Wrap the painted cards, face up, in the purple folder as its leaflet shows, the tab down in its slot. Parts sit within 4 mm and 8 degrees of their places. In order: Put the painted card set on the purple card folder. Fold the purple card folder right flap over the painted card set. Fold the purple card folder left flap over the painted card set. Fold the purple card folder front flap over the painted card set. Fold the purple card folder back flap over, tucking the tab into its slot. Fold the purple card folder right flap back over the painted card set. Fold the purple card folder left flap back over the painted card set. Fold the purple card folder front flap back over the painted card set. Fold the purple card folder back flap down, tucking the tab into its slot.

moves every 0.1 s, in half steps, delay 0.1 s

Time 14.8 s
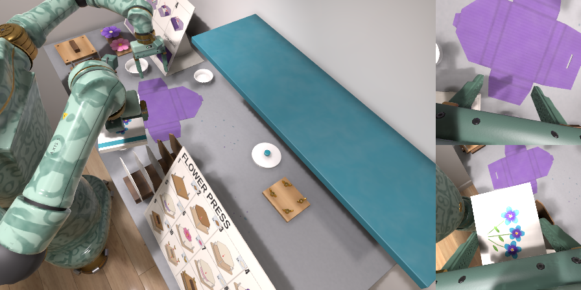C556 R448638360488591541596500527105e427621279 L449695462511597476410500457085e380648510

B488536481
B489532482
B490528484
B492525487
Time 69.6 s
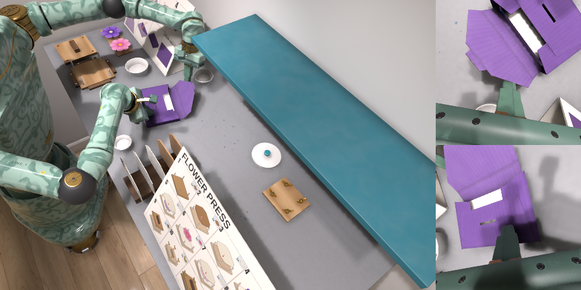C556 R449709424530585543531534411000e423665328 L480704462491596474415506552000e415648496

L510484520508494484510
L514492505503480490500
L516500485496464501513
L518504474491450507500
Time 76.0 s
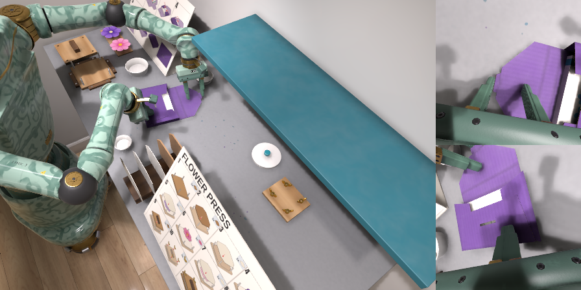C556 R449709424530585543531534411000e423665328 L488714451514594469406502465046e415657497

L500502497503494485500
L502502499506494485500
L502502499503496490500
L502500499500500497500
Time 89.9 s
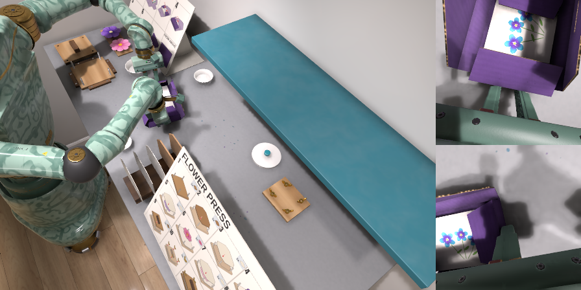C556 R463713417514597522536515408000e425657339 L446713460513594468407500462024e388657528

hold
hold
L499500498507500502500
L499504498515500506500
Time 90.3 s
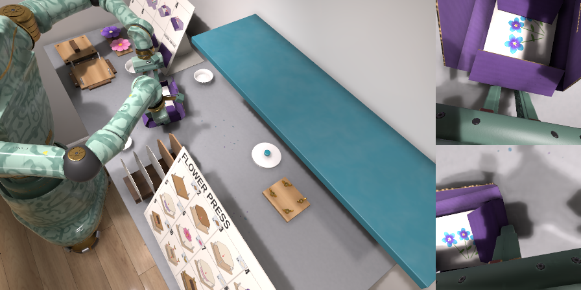C556 R463713418514597522536515408000e425657340 L447713459513594469407500462024e388657528

L499506498519500508500
L498508501519500508500
L498506501519500508500
L498506501521500507500
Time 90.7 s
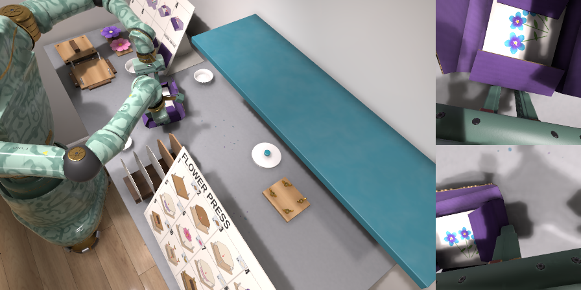C556 R463713418514597522537515408000e425657340 L446714459508598481407500462024e394655524

R499500498 L499504498518500506500
R499500496 L499502498514500505500
R502502493 L498500501508500504500
R503502490
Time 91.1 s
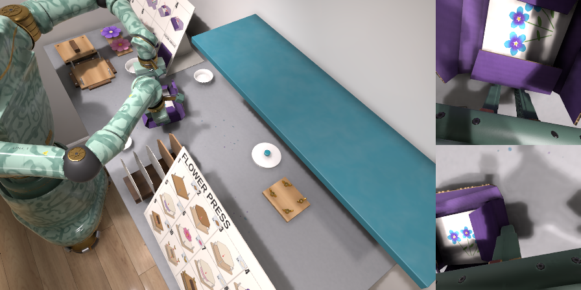C556 R463713417514597522537516408000e425657339 L446716459503600494407500462024e399653519

R504504489 L498498501497500500500
R503508490 L497498502495500496500
R501510492 L495496506489500496500
R499510496 L496490508482500494500
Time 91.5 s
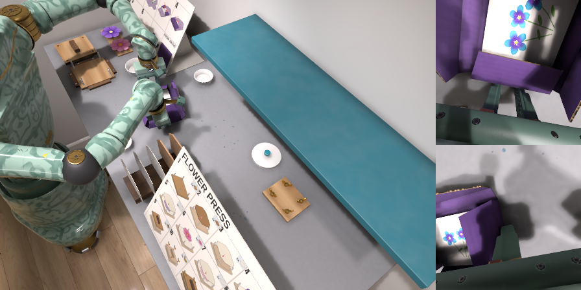C556 R464715415514597522536516408000e425658338 L446715460503600493407500462024e399653519

R499506498 L494486512480500490500
L493484513480500490500
R500500500 L495488509484500495500
L498492504489500496500
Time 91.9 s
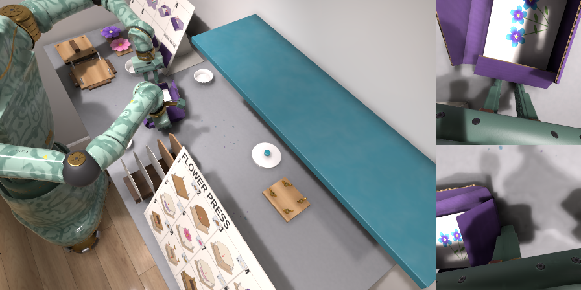C556 R464716415514597522536516408000e425659337 L445713462509597479407500462024e390655526

L498496501
hold
hold
R502484496499500506500 L505482506498500501500
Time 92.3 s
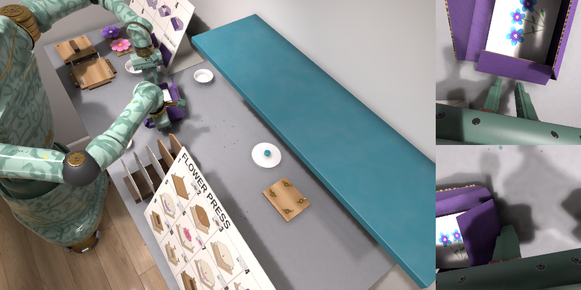C556 R464716415514597522536516408000e425659337 L445712463511596475407500462024e388655528

R505466494500498510500 L510466510497498500506
R501454502502498509500 L513464507497486502500
R495452509502498509500 L514466502495474506508
R490460523501498507500 L513476497495468509500
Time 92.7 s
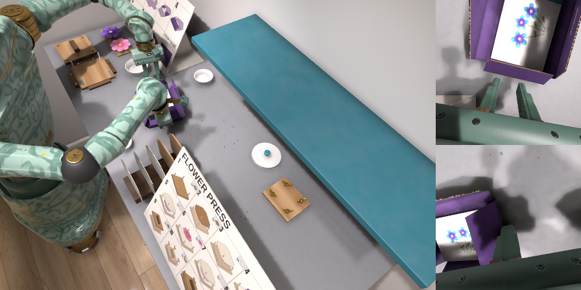C556 R464710414508597523536518409000e425655338 L447706465511596473409499458030e387653528

R486472531502500506500 L509486493495466509508
R487494528 L508490491495464509500
R490516520 L509492488496464511507
R494526512 L510492490494464512500
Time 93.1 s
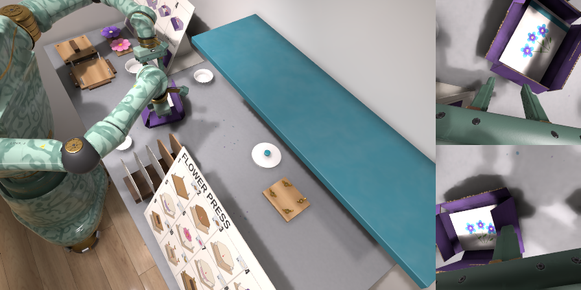C556 R462705420504597524536521409000e425652343 L449703463511595472424490436046e389653527

R498524507 L508490491495464509508
R497518502 L505490491495464509500
R499512498 L507490489496464511508
R501508494 L510490490496464511500
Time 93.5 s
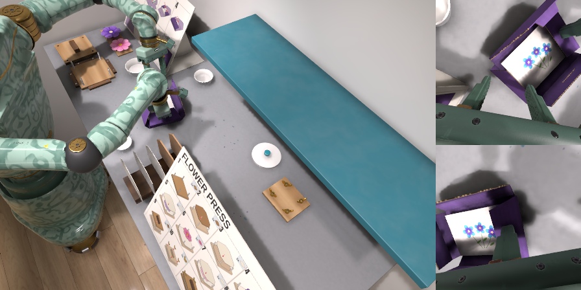C556 R461710422504597524536521409000e425655345 L451701461511595471445481418061e391654525

R504504492 L511490491495464509507
R503502490 L508490491495466509500
R503502490 L507490489496466511508
R503502490 L508490491496464511500
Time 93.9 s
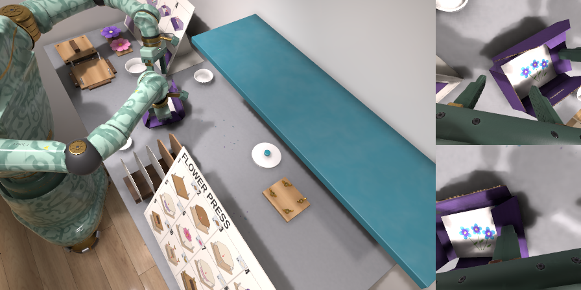C556 R462711420504597524536521409000e425656343 L454699459511595470472474408076e394654524

R503502490 L508490491495464509508
R502502493 L508492491495464509500
R502502493 L508492491495464509508e508494494
R499494496 L508490491496464511500
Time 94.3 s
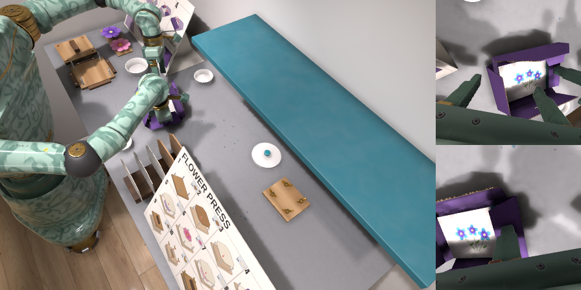C556 R463712419504597524536521409000e425656342 L456697457512594469501469405092e396654522

R497484500 L508488491496466511506
R496468505 L508490491495468509500
R496456508 L505494494496472508500
R496446508 L502496496498484504500
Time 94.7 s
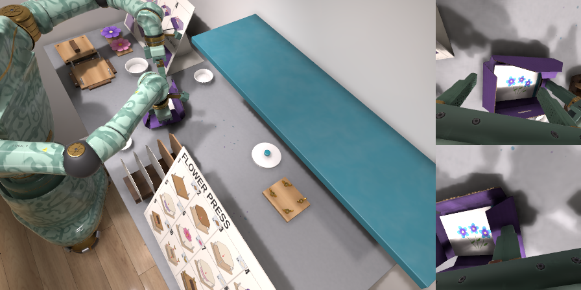C556 R463708418504597524536521409000e425654342 L458695455512594469528466410106e398654520

R496446508
R496464505
hold
L500498500500500500500
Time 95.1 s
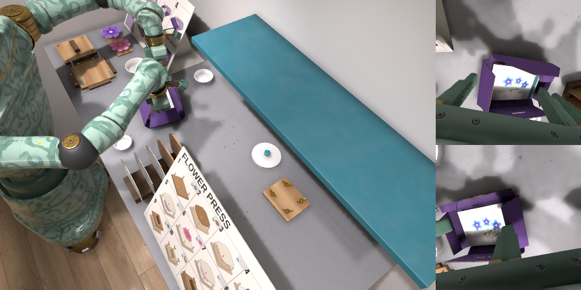C556 R462698420504597524536521409000e425648343 L458695455513594469535466413106e398654520

hold
R498500497 L499498498499500498504
R495510481509502493500 L501502492500498497500
R493522465522506486500 L503504485504498495500
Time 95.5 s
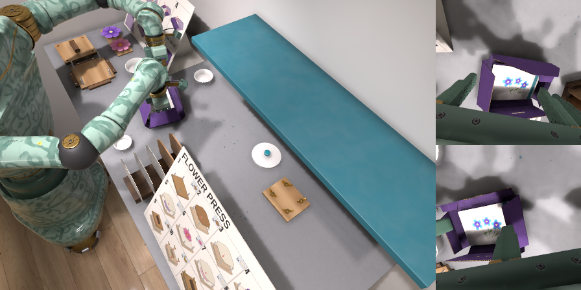C556 R462698420504597524536521409000e425648343 L458695455513594468535466413110e398654520

R484534459525508480500 L504508476504498495500
R475540468524508479500 L506514475
R476536486519506485500 L509518475
R482530499515504493500 L511518471
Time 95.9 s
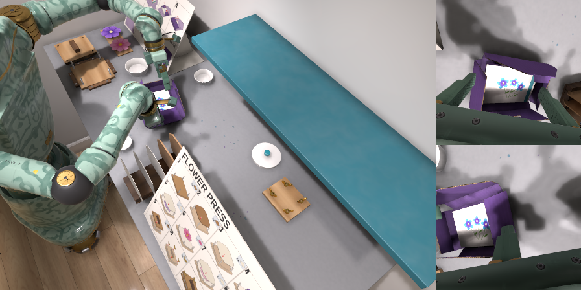C556 R459705412519590539535531411000e423659323 L460697450516594470536466413110e400655518

R488524507509502498500 L513520467
R493516508506500501500 L514522466
R496508505 L511522469507500502500
L509524473515500506500
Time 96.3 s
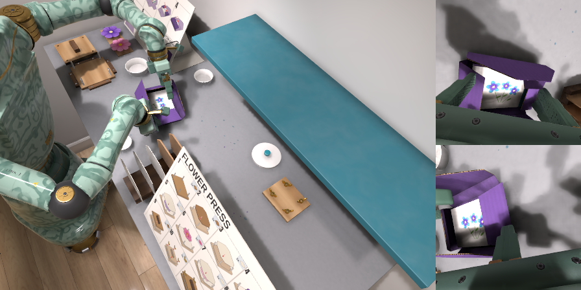C556 R456710413523586546534537414000e421665319 L463702443516594470536466413110e405657512

L506524482522500508500
R496502501 L502522493526500510500
R489494496496500501500 L498522504529500511500
R482482486493500498500 L496522508529500511500
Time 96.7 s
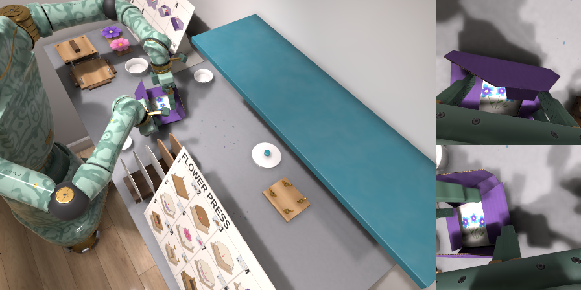C556 R456710413523586546534537414000e420666319 L464707439509598485538483409110e412655503

R464470477492500496500 L496516505521500507500
R449466474492500496500 L498510504511500504486
R442470487496500498500
R445478507502500499500 L498502501503500500472
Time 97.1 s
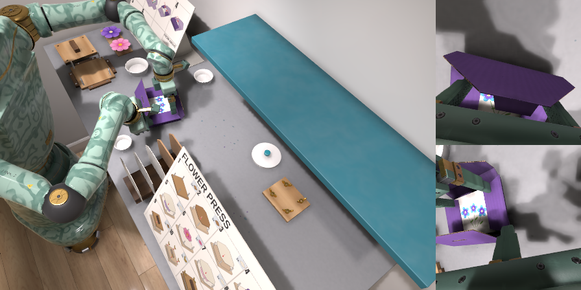C556 R449705409525588541535532412000e420661315 L464711441503600501538499408108e416652496

R455484543506502498500 L499502498
R469488567506502495500 L499502498
R491496553
R507500525502500499500 L498502501499500498514
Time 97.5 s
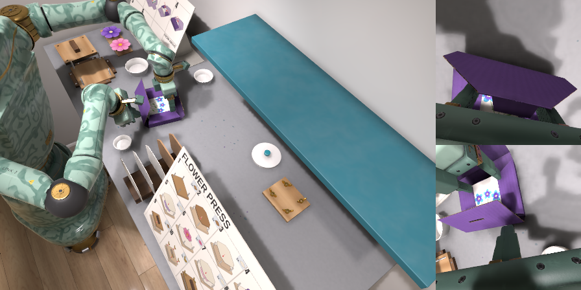C556 R439701417528586544535534412000e422660320 L464711441503600502538501408081e416652495

R508500507 L499500498
R503500500 L499500498500502500510
L497498500
L498496501501500502500
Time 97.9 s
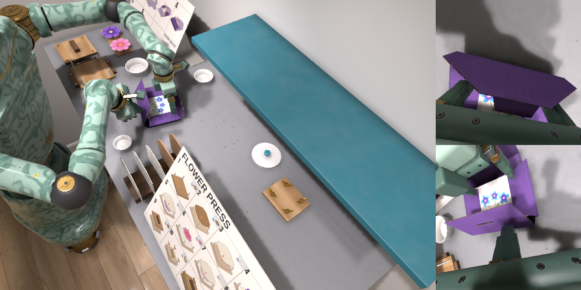C556 R441702420528585544535534413000e423660323 L464711441504600501538500407104e416653496

hold
hold
hold
R501496494498502501500 L497496500497502500500
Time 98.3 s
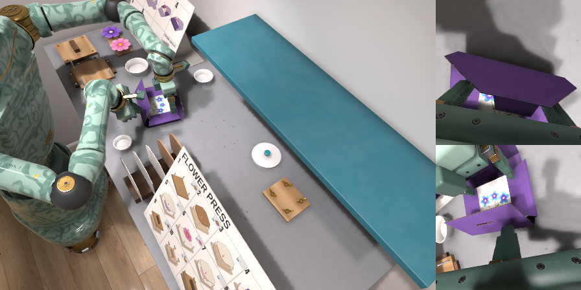C556 R441702420528585544535534413000e423660323 L464711441503600502538500407104e416652495

R505494486494502502500 L494490502496504498500
R513494475488500507500 L489478509490504497500
R520494464483496511500 L485468514486502498495
R530494461480496510500 L479464519484500499500
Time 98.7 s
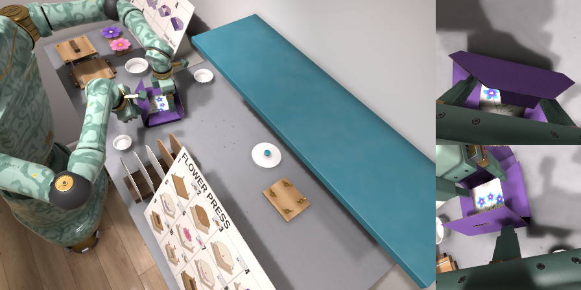C556 R442701417526588540533531411000e423658323 L463709441504600498536496407104e414652499

R539498462477496510500 L476464524483500498500
R547506476477496513500 L471470531482500496500
R554514488480496513500 L467478536484500495500
R560526499484496512500 L469496535485500497500
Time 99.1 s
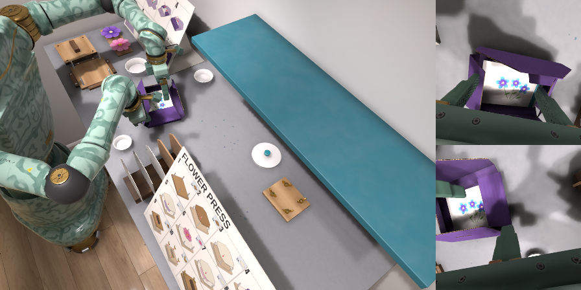C556 R451701409516595526534519408000e424651325 L457701447506599485535484408099e407652510

R558534503489498511500 L475516527488500497497
R548536506493500508500 L482530516490500497500
R533534507497500502500 L488536504493500498500
R516528508503500500500 L495530496
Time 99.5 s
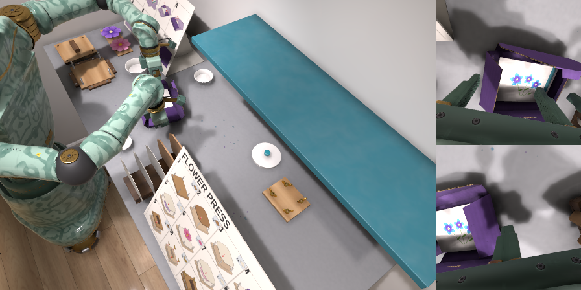C556 R463708409507598517534514407000e425652336 L452704453510596475535474410096e398656520

R505518509506500501500 L501520492
R497508510510500500500 L503510488
R494502512512502499500 L503502485
R494496515513502497500 L505496484
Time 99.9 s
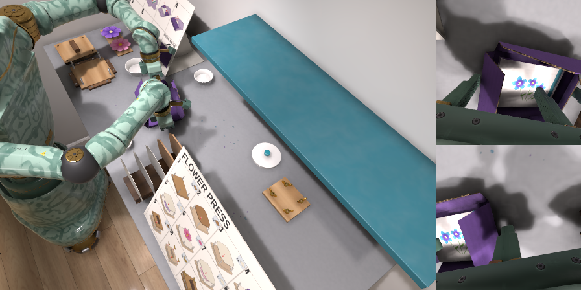C556 R465712412505598521534518408000e425656337 L452709451510596474534472410096e398659519

R494494515515502496500 L505492486
R493496513515502496500 L505494486
R493496513514502495500 L505496484
R493498513512502496500 L505498486
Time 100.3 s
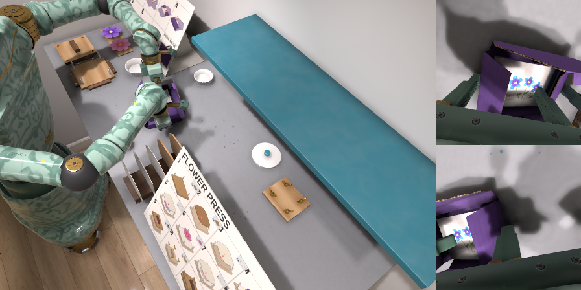C556 R464712415508595531534527410000e425659334 L453708448510596474535472410096e400658517

R494500512512502496500 L504500489
R496500508 L502500493
hold
L499500498
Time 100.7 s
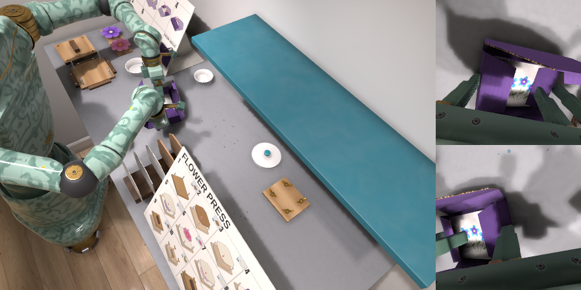C556 R463712417512592538533533411000e424662331 L454708446510596474534472410096e402659515

hold
hold
hold
R499502498500500497500
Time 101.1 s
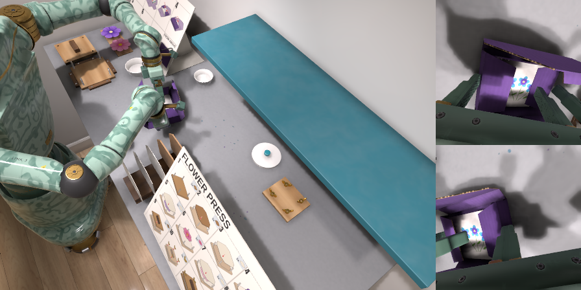C556 R463712417511592538533532411000e424662332 L454708446510596474534472410096e402659515

R499506496502502496500
R501508494503502498500 L500500497
R502508496503502498500 L501500494
R500504497503502498500 L501500494
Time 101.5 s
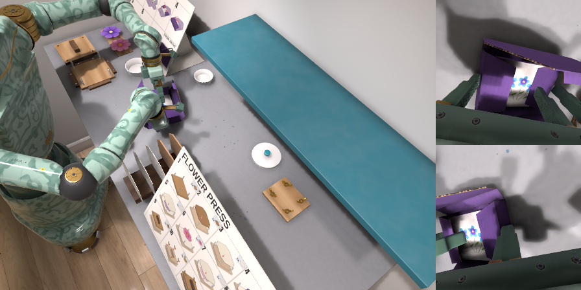C556 R463713416514591539533533412000e423663330 L454708445510596474534472410096e402659515

R499500498505502496500 L502500493
R498498501504502495500 L502500493
L501500494
hold
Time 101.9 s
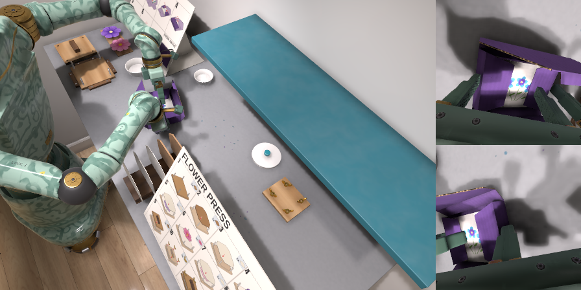C556 R463714416517590541533534412000e423665328 L455709444510596474535473410096e403659514

L499500498
hold
hold
R497496500500500497500 L498498501503500500500
R499492498502502496500 L499496506
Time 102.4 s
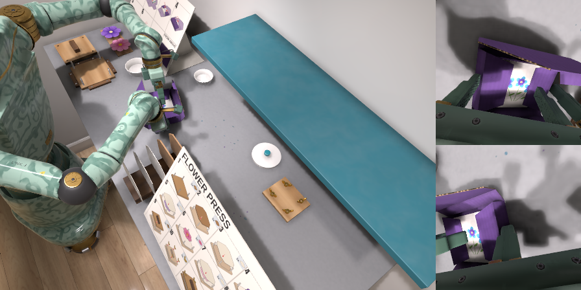C556 R463714416517590541533534412000e423665328 L455709444510596474534473410096e403659514

R499488496505502496500 L506488508504500502500
R498490494506502498500 L513484507508500504503
R499494496506502498500 L520484500511500504500
R498496497506500498500 L524486492511500504503
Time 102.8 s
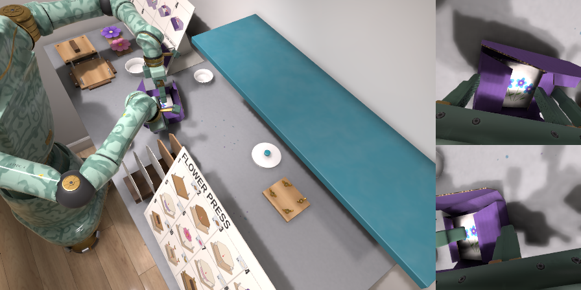C556 R463712415520588543532536412000e422665326 L456707446508597479535477409097e405656512

R496498498506500498500 L525494486511500504500
R496500498505502496500 L522504480510500503500
R498498497505502496500 L517510479508500501500
R498496494500502497500 L509514483508500501500
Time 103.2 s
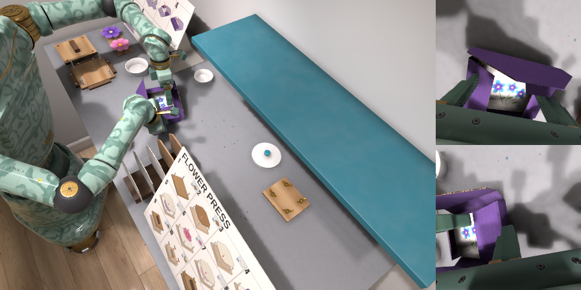C556 R463712415522586546532538414000e421667323 L462706443505599486535486408100e411653504

R502494486493500501500 L504512489510500500500
R501492479482496504500 L501512494510498500503
R490482475473494508500 L500510497510498500500
R478470474469494509500 L500508500512500499500
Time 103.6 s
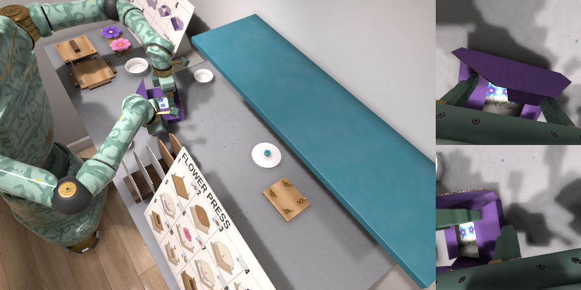C556 R463711412522588542533534412000e422664323 L463709440504600494536493407103e414653499

R460462481476496508500 L499506498510500500500
R449460489485498507500 L499506498507500502500
R445468497499500498500
R444476506510502490500
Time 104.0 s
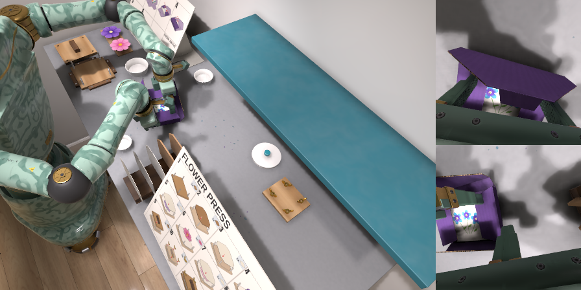C556 R455703408515595527534520408000e423653325 L463710440503600501536500407103e416652495

R446488519519504488500
R451496535523506487500
R464504545520506490500
R474508545517504492500
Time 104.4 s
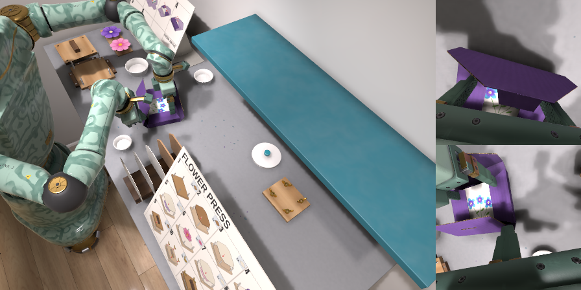C556 R444700412525589537533528410000e422656320 L463711440503600501536500407103e416652495

R487506528510502497500
R495502509504500499500
hold
hold
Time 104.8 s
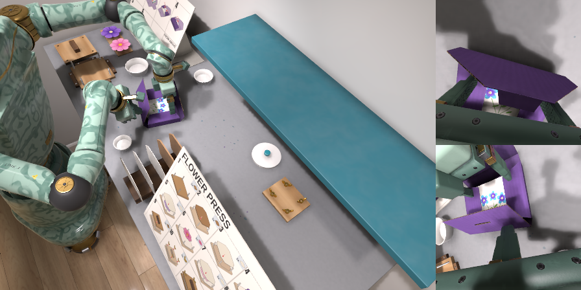C556 R441701418529585544533534412000e422660322 L463711440503600501536500407103e416652495

R503498508500504500500
R508500514500508500500
R518504516500506500500
R524508514
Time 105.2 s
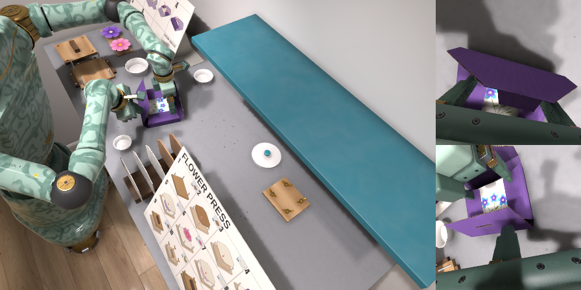C556 R442702420530585543530534411000e423660324 L463711440503600501536500407103e416652495

R524512512
R520514510
R518514506
R515512506
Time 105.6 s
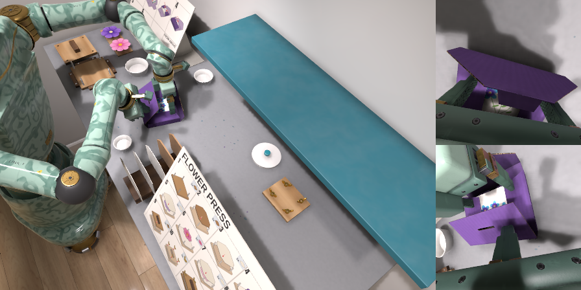C556 R447704423530585543529534411000e423661327 L463711440503600501536500407103e416652495

R511512504
R507510502
R503508500
R500506500
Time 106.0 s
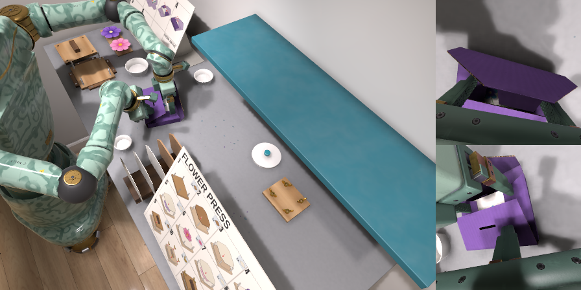C556 R450707424530585543529534411000e423663328 L463711440503600501536500407103e416652495

R500504500
hold
hold
L497482500497506500500
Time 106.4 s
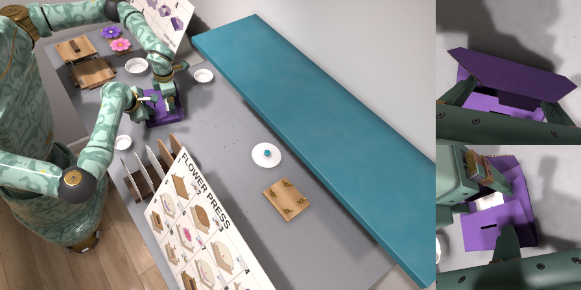C556 R450708424531585543529534411000e423664329 L463711440503600501536500407103e416652495

L496460501493514501500
L492436506486526498500
L490422513479538493500
R500500500 L494432518478552492500
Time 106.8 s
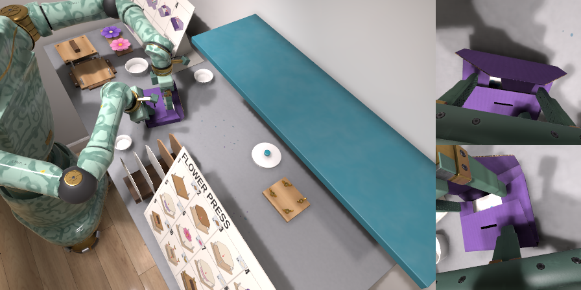C556 R450708424531585543529534411000e423664329 L463703440503600495525494403103e414648499

R500502500 L498450520480564490497
R500504500 L500464520483568488500
R500504500 L501472517485568487497
R500502500 L504484512486568485500
